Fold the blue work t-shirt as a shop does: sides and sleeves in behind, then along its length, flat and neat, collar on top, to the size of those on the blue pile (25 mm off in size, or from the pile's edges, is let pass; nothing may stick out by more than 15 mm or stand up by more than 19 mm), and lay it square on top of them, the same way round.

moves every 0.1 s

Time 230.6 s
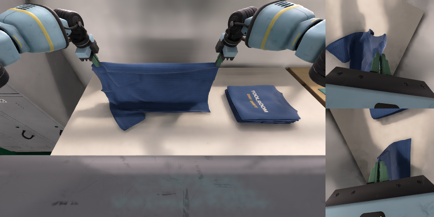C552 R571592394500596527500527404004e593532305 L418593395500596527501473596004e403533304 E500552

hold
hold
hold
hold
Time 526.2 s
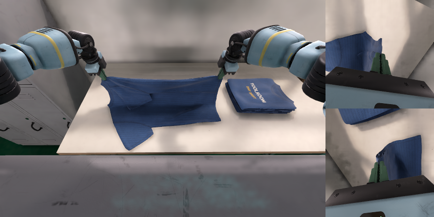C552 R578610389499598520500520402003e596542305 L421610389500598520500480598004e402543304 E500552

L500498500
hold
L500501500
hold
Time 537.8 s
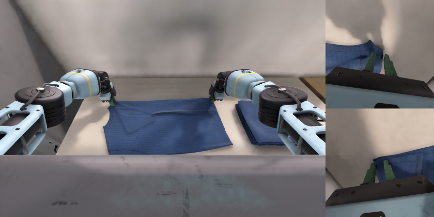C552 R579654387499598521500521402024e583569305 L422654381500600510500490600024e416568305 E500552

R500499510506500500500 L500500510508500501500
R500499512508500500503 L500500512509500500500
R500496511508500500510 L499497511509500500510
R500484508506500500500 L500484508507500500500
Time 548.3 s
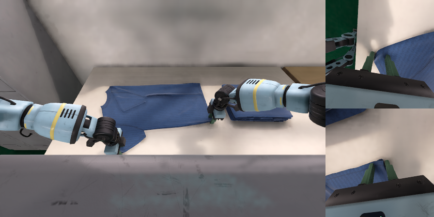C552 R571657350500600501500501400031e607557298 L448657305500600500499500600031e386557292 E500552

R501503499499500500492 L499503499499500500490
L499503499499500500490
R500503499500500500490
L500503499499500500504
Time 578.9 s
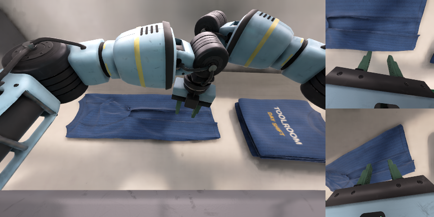C552 R530589351493600502597507476045e590539297 L521590313493600503597507476045e447536300 E500552

B496466520
B496464520
B495462521
B495462522
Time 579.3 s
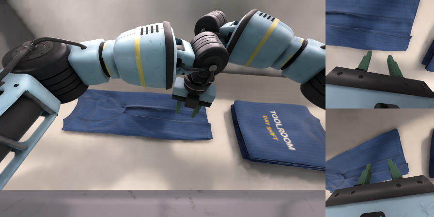C552 R530589351493600502597507476045e592539297 L521589314493600503597507476045e449536300 E500552

B495461522
B494461522
B494461522
B495462521
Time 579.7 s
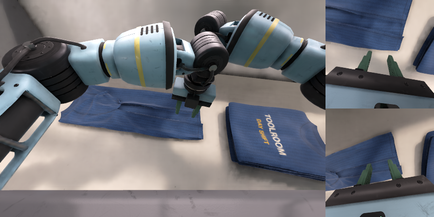C552 R530589351493600502597507476045e590539297 L521589314493600503597507476045e447536300 E500552

B495463521
B495464520
B495465520
B496467518
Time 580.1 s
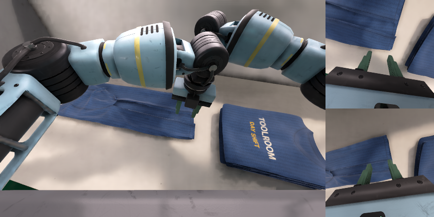C552 R530589351493600502597507476045e590539297 L521589314493600503597507476045e447536301 E500552

B496469517
B496472516
B496475515
B497478513
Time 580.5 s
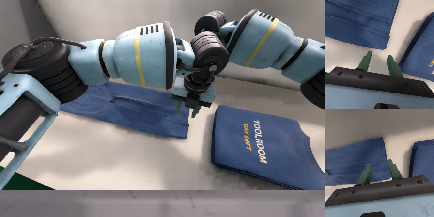C552 R530590351493600502597507476045e590539297 L521590314493600503597507476045e447536301 E500552

B497481510
B498484508
B498488507
B499492505
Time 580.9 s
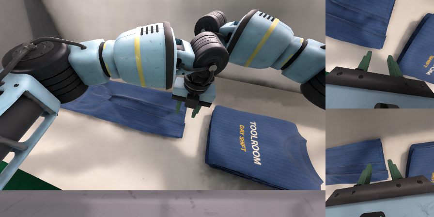C552 R530590351493600502597508476045e590539297 L521589314493600503597507476045e448536300 E500552

B499495503
hold
hold
hold
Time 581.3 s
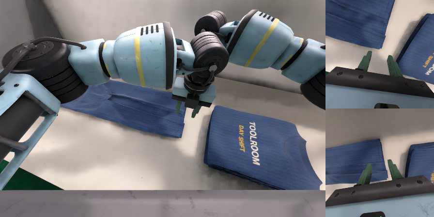C552 R530590351493600502597508476045e590539297 L521590314493600503597507476045e447536301 E500552

R499513501 L499513500
R498526501500500499500 L498526501
R498533501 L497533501
R497531502 L497532501
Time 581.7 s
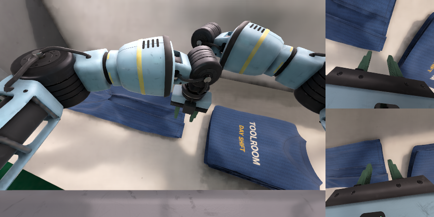C552 R530598351494600502597507476045e589543297 L520598314493600503597507476045e447541301 E500552

R498531501 L498531501
R498531501 L498531501
R498531502501501500500 L497531501
R498531501 L497531501
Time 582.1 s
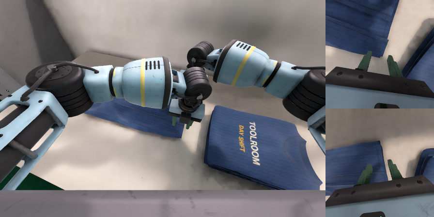C552 R529612352494600502597507475045e587550297 L519612314493600503597507475045e446548300 E500552

R498531501 L497531501
R498529501 L498529501
R499518501 L498518501
R500506500 L499506500
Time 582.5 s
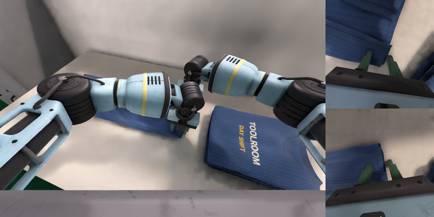C552 R528623352494600502597507475045e585556297 L518623314493600503597507475045e446554299 E500552

hold
hold
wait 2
R500501500 L500501500
R499502500 L500502500
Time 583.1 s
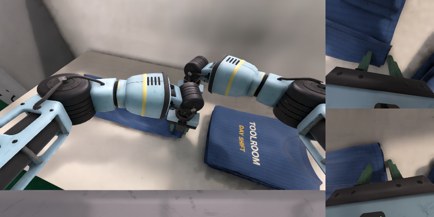C552 R528624352494600503597507475045e585556297 L518624315493600503597507475045e446554300 E500552

R499504500 L500503500
R500504500 L500504500
R500504500 L500504500
R500504500499500500495 L500503500499500500492
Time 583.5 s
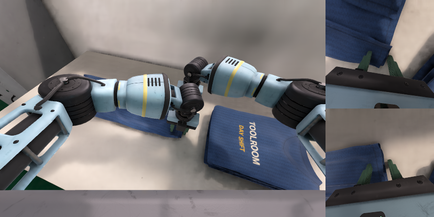C552 R528624353493600503597507475045e585557297 L518624315493600503597507475045e446555300 E500552

hold
hold
hold
R501504500500500499494 L500503500500500499496
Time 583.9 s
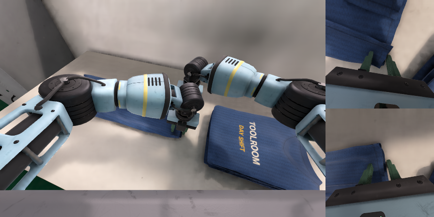C552 R528624353493600502597507475040e585557297 L518624315493600502597508475037e447555300 E500552

hold
R501504500500500499492 L501503500500500499493
hold
hold
hold
